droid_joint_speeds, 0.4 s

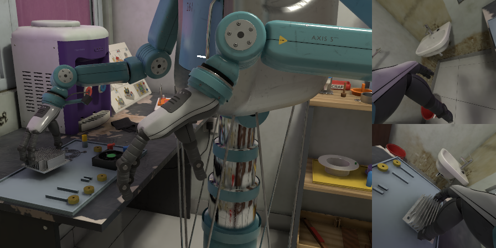R joints 14 14 -7 80 36 -58 -38, 477 -222 765, 0 0 -100, 81 59 0, 84, tips 15 -2 125, 24 97 125, 6 96 125. L joints -21 55 3 134 28 -64 38, 350 340 921, 0 0 -100, -100 0 0, 96, tips 15 12 123, 21 -106 124, 4 -106 125. Torso joints 381. Base. Camera 533 788 1163, -41 -86 -31, -90 43 2

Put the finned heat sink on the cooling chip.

[-0.18, 0.28, 0.20, 0.64, 0.16, -0.45, 0.23, 0.28, 0.000, 0.000, 0.000, 0.000, 0.000, 0.000, 0.000, 0.000, 0.000, 0.00, 0.00, 0.00, 0.00, 0.00, 0.00, 0.00, 0.00, 0.000, 0.000, 0.000, 0.000, 0.000, 0.000, 0.000, 0.000, 0.000, 0.000, 0.000, 0.000, 0.000]
